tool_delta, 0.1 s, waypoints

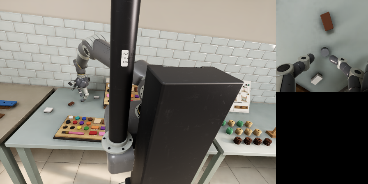R -385 629 994, -3 100 3, -71 -4 71, 39, tips 0 -32 176, 30 123 159, 0 30 178, -30 124 157. Base. Camera 689, 5 48 88, 99 -11 0

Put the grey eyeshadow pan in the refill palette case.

R496510512498500500499t500500500i500502498m500500500r500499501 B500500500
